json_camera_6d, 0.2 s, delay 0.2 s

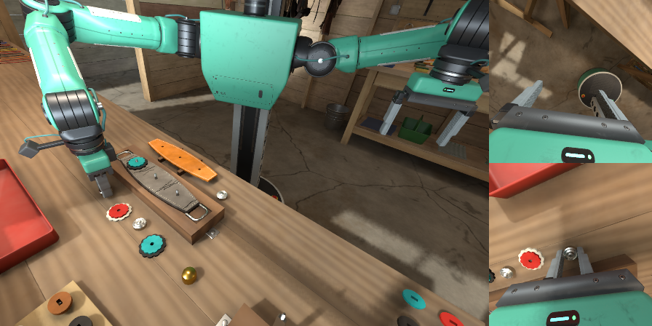R -350 62 555, -9 79 60, -67 -49 55, 28. L 377 -65 495, -9 79 60, -96 -23 16, 110. Base. Camera 430, 8 -79 -60
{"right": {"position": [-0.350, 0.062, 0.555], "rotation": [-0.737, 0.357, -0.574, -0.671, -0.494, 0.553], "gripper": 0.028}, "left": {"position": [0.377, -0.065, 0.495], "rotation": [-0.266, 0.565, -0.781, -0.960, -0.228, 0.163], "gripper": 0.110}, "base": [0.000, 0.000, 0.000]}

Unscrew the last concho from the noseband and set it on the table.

{"right": {"position": [-0.351, 0.066, 0.558], "rotation": [-0.737, 0.358, -0.573, -0.670, -0.495, 0.553], "gripper": 0.000}, "left": {"position": [0.377, -0.065, 0.495], "rotation": [-0.266, 0.565, -0.781, -0.960, -0.227, 0.163], "gripper": 0.110}, "base": [0.000, 0.000, 0.000]}
